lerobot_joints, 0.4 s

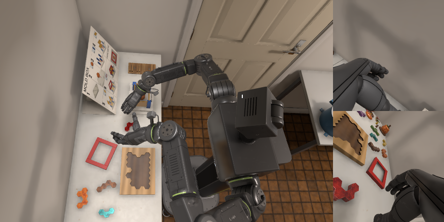R joints -17 56 -1 102 90 -39 -70, 436 -349 133, 33 1 -94, 55 81 20, 47, tips 13 12 105, 18 71 106, 4 73 106, -10 73 102, -23 74 91. L joints 128 20 -97 115 -109 69 -10, 478 -92 568, 36 -78 -52, -77 -56 31, 81, tips 13 10 103, 18 -89 104, 3 -90 105, -11 -90 102, -24 -88 86. Torso joints 918. Base. Camera 487 236 1432, -17 -39 -91, -98 14 13
{"right_j1.pos": -16.5, "right_j2.pos": 55.6, "right_j3.pos": -0.8, "right_j4.pos": 101.9, "right_j5.pos": 90.2, "right_j6.pos": -39.1, "right_j7.pos": -70.1, "right_grip.pos": 59, "right_thumb_x.pos": 12.7, "right_thumb_y.pos": 11.8, "right_thumb_z.pos": 104.8, "right_index_x.pos": 17.7, "right_index_y.pos": 70.9, "right_index_z.pos": 105.7, "right_middle_x.pos": 3.7, "right_middle_y.pos": 72.7, "right_middle_z.pos": 105.5, "right_ring_x.pos": -10.1, "right_ring_y.pos": 72.8, "right_ring_z.pos": 102.3, "right_little_x.pos": -23.1, "right_little_y.pos": 73.9, "right_little_z.pos": 91.4, "left_j1.pos": 127.6, "left_j2.pos": 19.6, "left_j3.pos": -97.2, "left_j4.pos": 115.0, "left_j5.pos": -108.9, "left_j6.pos": 68.9, "left_j7.pos": -9.7, "left_grip.pos": 100, "left_thumb_x.pos": 12.7, "left_thumb_y.pos": 10.3, "left_thumb_z.pos": 103.3, "left_index_x.pos": 17.7, "left_index_y.pos": -89.0, "left_index_z.pos": 104.3, "left_middle_x.pos": 3.3, "left_middle_y.pos": -89.5, "left_middle_z.pos": 105.3, "left_ring_x.pos": -10.5, "left_ring_y.pos": -90.1, "left_ring_z.pos": 102.1, "left_little_x.pos": -23.6, "left_little_y.pos": -87.9, "left_little_z.pos": 85.7, "t1.pos": 918.4, "forward.pos": 0.0, "left.pos": 0.0, "turn_left.pos": 0.0}

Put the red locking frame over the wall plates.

{"right_j1.pos": -3.4, "right_j2.pos": 46.9, "right_j3.pos": -9.5, "right_j4.pos": 101.7, "right_j5.pos": 63.1, "right_j6.pos": -38.5, "right_j7.pos": -30.8, "right_grip.pos": 64, "right_thumb_x.pos": 12.7, "right_thumb_y.pos": 7.0, "right_thumb_z.pos": 104.8, "right_index_x.pos": 17.7, "right_index_y.pos": 72.0, "right_index_z.pos": 105.7, "right_middle_x.pos": 3.7, "right_middle_y.pos": 71.5, "right_middle_z.pos": 105.5, "right_ring_x.pos": -10.2, "right_ring_y.pos": 72.6, "right_ring_z.pos": 102.3, "right_little_x.pos": -23.2, "right_little_y.pos": 74.2, "right_little_z.pos": 91.2, "left_j1.pos": 127.6, "left_j2.pos": 19.6, "left_j3.pos": -97.1, "left_j4.pos": 115.0, "left_j5.pos": -108.9, "left_j6.pos": 68.8, "left_j7.pos": -9.7, "left_grip.pos": 100, "left_thumb_x.pos": 12.7, "left_thumb_y.pos": 10.3, "left_thumb_z.pos": 103.3, "left_index_x.pos": 17.7, "left_index_y.pos": -89.0, "left_index_z.pos": 104.3, "left_middle_x.pos": 3.3, "left_middle_y.pos": -89.5, "left_middle_z.pos": 105.3, "left_ring_x.pos": -10.5, "left_ring_y.pos": -90.1, "left_ring_z.pos": 102.1, "left_little_x.pos": -23.6, "left_little_y.pos": -87.9, "left_little_z.pos": 85.7, "t1.pos": 918.4, "forward.pos": 0.0, "left.pos": 0.0, "turn_left.pos": 0.0}
